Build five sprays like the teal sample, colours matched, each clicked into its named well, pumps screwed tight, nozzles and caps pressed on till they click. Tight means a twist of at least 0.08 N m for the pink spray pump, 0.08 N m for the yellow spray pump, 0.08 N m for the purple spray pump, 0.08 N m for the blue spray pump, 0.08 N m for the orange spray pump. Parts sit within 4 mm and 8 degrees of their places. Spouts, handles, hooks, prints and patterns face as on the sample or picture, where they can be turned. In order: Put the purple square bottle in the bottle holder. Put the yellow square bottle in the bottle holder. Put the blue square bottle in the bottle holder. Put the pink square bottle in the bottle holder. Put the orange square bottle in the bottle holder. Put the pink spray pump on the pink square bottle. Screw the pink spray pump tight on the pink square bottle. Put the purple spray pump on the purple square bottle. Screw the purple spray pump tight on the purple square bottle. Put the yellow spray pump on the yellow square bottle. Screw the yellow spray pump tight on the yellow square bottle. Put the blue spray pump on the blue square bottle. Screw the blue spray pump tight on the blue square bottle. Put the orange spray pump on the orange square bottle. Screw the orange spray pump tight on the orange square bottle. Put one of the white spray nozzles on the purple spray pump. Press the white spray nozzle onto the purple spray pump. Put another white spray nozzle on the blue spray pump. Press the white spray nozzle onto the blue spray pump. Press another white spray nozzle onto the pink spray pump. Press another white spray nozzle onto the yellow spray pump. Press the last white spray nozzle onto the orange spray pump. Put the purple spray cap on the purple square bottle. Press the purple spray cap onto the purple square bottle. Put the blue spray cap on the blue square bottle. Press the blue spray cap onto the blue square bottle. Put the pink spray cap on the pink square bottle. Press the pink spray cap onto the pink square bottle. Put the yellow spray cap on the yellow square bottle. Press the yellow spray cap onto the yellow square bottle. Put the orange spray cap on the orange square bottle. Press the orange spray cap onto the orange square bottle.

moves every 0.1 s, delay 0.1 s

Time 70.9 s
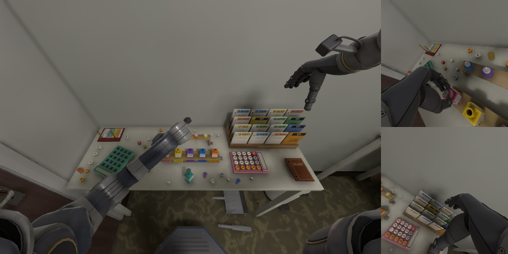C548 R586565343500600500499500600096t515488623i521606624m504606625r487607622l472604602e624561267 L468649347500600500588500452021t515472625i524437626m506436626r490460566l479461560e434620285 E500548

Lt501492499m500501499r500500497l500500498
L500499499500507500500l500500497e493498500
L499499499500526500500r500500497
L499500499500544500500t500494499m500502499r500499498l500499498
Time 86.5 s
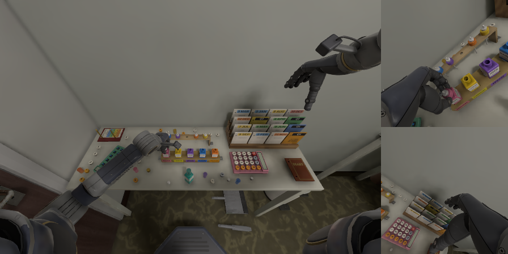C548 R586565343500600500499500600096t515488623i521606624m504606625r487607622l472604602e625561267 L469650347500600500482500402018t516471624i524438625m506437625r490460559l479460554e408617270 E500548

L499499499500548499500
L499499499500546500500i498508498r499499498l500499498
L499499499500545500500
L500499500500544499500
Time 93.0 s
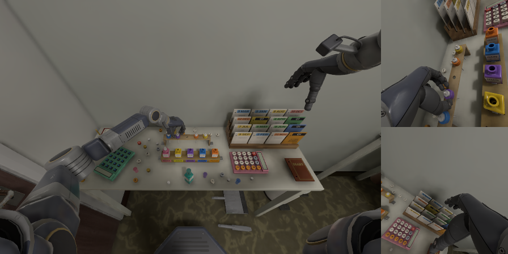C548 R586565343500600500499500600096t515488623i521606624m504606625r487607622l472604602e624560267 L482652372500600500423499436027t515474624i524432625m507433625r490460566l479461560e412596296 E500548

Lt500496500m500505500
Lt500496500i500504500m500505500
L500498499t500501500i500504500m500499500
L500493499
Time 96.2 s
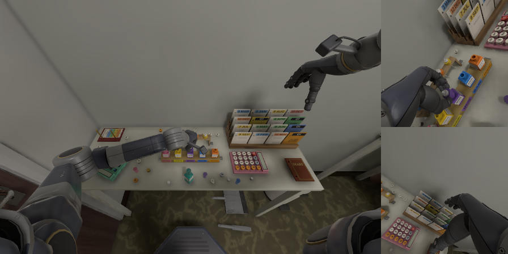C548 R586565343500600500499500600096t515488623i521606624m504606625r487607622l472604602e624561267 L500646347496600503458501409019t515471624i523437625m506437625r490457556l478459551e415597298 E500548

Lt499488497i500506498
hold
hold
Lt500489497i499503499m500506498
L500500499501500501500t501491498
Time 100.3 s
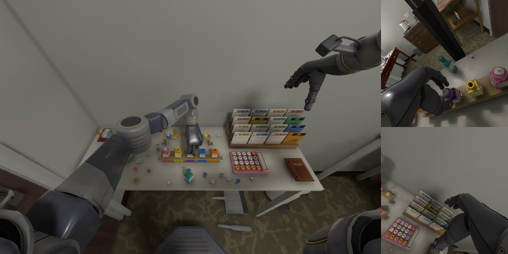C548 R586565343500600500499500600096t515488623i521606624m504606625r487607622l472604602e624561267 L500649347500600500482500598032t515477624i524429626m506429625r490459561l479461557e459580313 E500548

L498501498500461500500e447508500
L497500498500449500500r500500502
L498499498500447499500r500500502l500500501
L499498499501446499500e439515481
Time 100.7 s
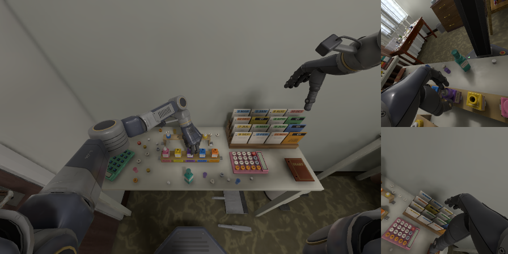C548 R586565343500600500499500600096t515488623i521606624m504606625r487607622l472604602e624560267 L500649347499600500431499572032t515477624i524429626m506430625r490459564l478460559e440583312 E500548

L500498498500446499500r500500502
L501499498500450499500r500501501e457507479
L500499499501455499500
L499500499500458500500e475492489
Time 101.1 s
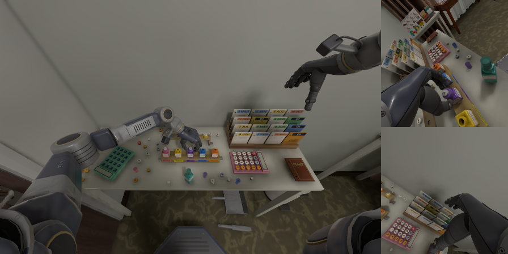C548 R586565343500600500499500600096t515488623i521606624m504606625r487607622l472604602e625561267 L500649347499600500401499512032t515477624i524429626m506430625r490459566l478461559e417588304 E500548

L499500499500462499500
L500499499500465499500e490497495
L500499498500465500500
L500500498500464500500
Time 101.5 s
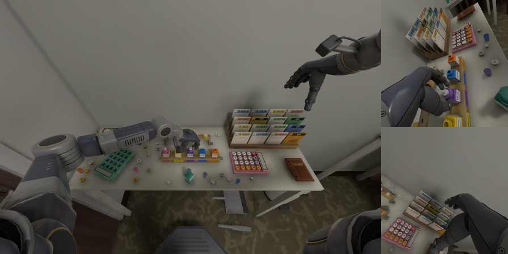C548 R586565343500600500499500600096t515488623i521606624m504606625r487607622l472604602e625561267 L500649347500600500414499449032t515477624i524429626m506430625r490460566l478461559e409586300 E500548

L499500500500463500500
L500499500500460500500
L500499500500454500500
L499499500501449500500e537523506
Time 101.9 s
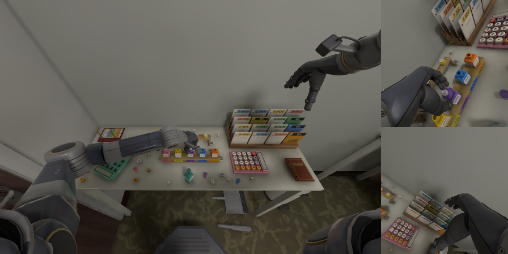C548 R586565343500600500499500600096t515488623i521606624m504606625r487607622l472604602e625561267 L501649347500600499456499410032t515477624i524429626m506430625r490460566l478461559e412593299 E500548

L499500500501446501500
L499500500500446501500e552513511
L499500499500446501500
L498500499500446501500e554504507
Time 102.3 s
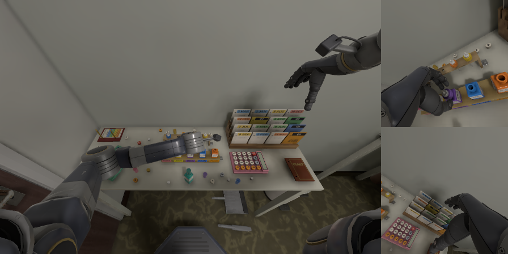C548 R586565343500600500499500600096t515488623i521606624m504606625r487607622l472604602e624561267 L500649347501600500524500403032t515477624i524429626m506430625r490460566l478461559e430601302 E500548

L498501498500446500500
L499500498500455500500
L500500497499476501500
hold
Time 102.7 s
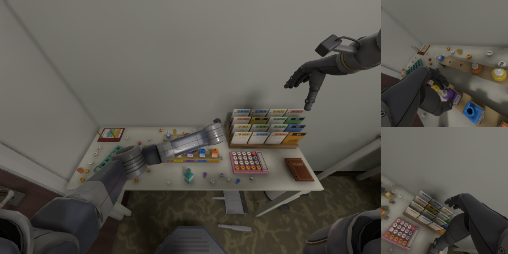C548 R586565343500600500499500600096t515488623i521606624m504606625r487607622l472604602e624561267 L500649347500600500587500451032t515477624i524429626m506430625r490460566l478461559e451603303 E500548

hold
hold
hold
Lt500495500i499507500m500504501
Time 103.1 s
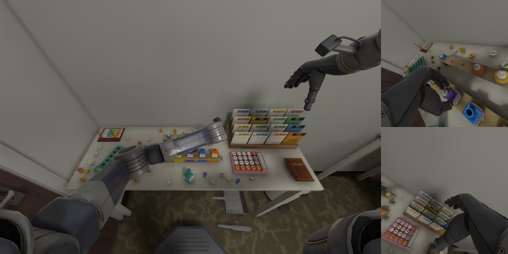C548 R586565343500600500499500600096t515488623i521606624m504606625r487607622l472604602e624561267 L500649347500600500588500452032t515477624i524429626m506430625r490460566l478461559e453603303 E500548

L499500499
Lt500495500i500507500m500505500
Lt500495500i500507500m500506500
Lt499500500i500502500m500506500
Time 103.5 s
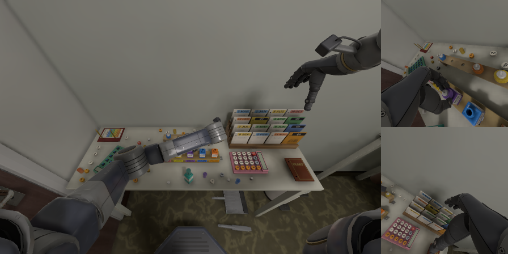C548 R586565343500600500499500600096t515488623i521606624m504606625r487607622l472604602e624561267 L500649347500600500588500452023t515472625i524435626m506434626r490460566l478461559e453603303 E500548

Lm500506500
Lt500496499i499505499m500501499
Lt501493498i499506498m500501498r500499498l501500498
L500499499500508500500r500500497e493498502
L500499499500529500500l501500497
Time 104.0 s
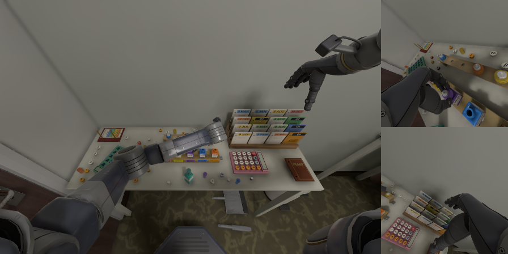C548 R586565343500600500499500600096t515488623i521606624m504606625r487607622l472604602e624561267 L500649347500600500587500451020t515472624i524437626m506437625r490460565l479461558e453603303 E500548

L499499500500546499500t500495499m500503499r500500497e457500499
L499499499500552499500l500499498
L499499499500553500500e448494494
L499499499500553500500e448489492
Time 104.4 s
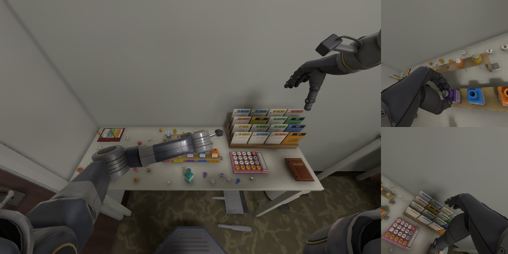C548 R586565343500600500499500600096t515488623i521606624m504606625r487607622l472604602e624560267 L500649347500600500537500407020t515472624i524438626m506437625r490460561l479460556e437603303 E500548

L499499499500553500500
L499500498500553499500e456481491
L499500498500551499500
L499499499500544499500
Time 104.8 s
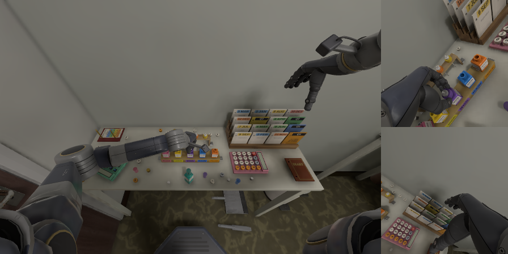C548 R586565343500600500499500600096t515488623i521606624m504606625r487607622l472604602e624561267 L500650347499600500458499409019t515471624i524438626m506437625r490460561l479460555e416597299 E500548

L499499499499538499500
L499500499499536500500
L499499500500534500500
L499499500500533499500
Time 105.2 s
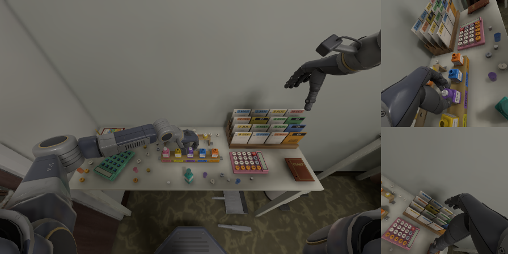C548 R586565343500600500499500600096t515488623i521606624m504606625r487607622l472604602e624561267 L500650346499600500418499442019t515471624i524438626m506436625r490460561l479460555e409586300 E500548

L499499500499534499500
L499499500499538500500e519506509
L499499500500542500500
L499499499500546500500
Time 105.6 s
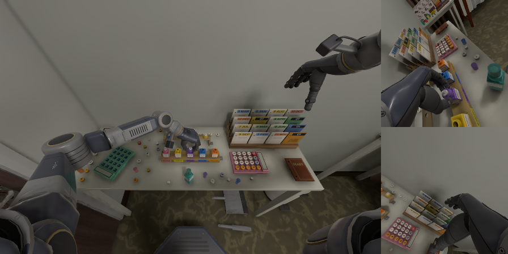C548 R586565343500600500499500600096t515488623i521606624m504606625r487607622l472604602e624560267 L500650347499600500400499499019t515471624i524437626m506437625r490460561l479460555e413587302 E500548

L499500499500551500500e547494521
L499499499500553500500
L499499499500554500500
L499500499500554500500
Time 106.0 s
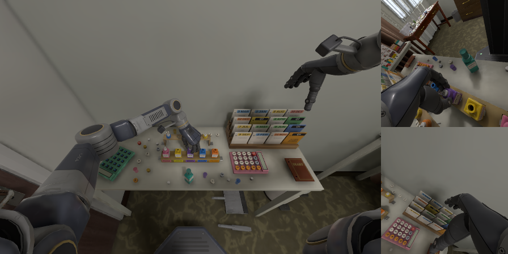C548 R586565343500600500499500600096t515488623i521606624m504606625r487607622l472604602e624561267 L500650347500600500427500569019t515471624i524438626m506437625r490460561l479460555e431585310 E500548

L499499499500553500500
L499499499500537500500
L499499499500516501500
L499499499501504501500
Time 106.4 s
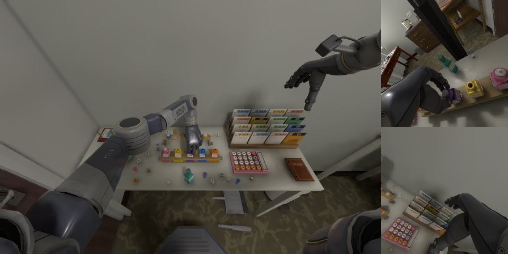C548 R586565343500600500499500600096t515488623i521606624m504606625r487607622l472604602e624561267 L500650347501600499480501598019t516472624i524438626m506437625r490460561l479460555e458581313 E500548

hold
Li500504499m500502499r500499499
Lt499496499
Lt500498500i500502500m500501500
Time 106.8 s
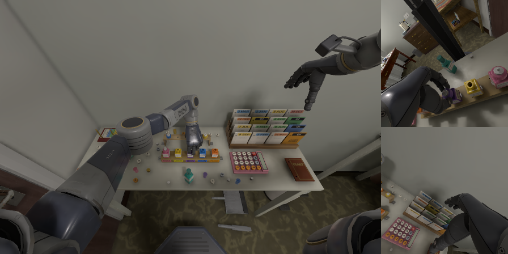C548 R586565343500600500499500600096t515488623i521606624m504606625r487607622l472604602e624561267 L500650347500600500484500599019t516472624i524437626m507437625r490459561l479460555e460580313 E500548

Lt500501500i499500500m500499500r500501501
Lt500502500i499498500m500498500
Lt500503500i499497500m500497500
Lt500504500i500496500m500496500
Li500493499m500495500r500500501l500500501
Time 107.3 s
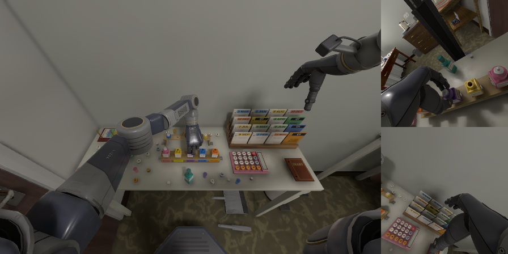C548 R586565343500600500499500600096t515488623i521606624m504606625r487607622l472604602e624561267 L500650347500600500483500599024t516473625i524435626m507435625r491460561l479459555e460580313 E500548

Lt499502500i500495499r500500502l500500502
Lt499501500r500500503
Li499500500l500500502
L498499498500499500500i500501500r500500502
